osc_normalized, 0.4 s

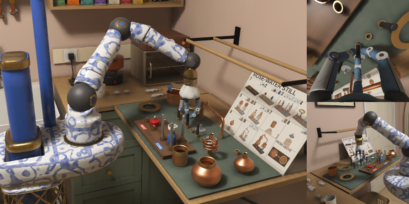R 531 22 74, 0 0 -100, 96 28 1, 13, tips 0 -13 147, 14 8 147, -12 7 147. Base. Camera -116 -1215 708, 33 86 -38, 94 -35 3

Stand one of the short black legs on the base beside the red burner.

[0.000, 0.000, 0.000, 0.000, 0.000, 0.000, 1.00, 0.000, 0.033, -0.014, -0.045, -0.028, -0.021, 0.048, -0.028, -0.025, 0.000, 0.000, 0.000]
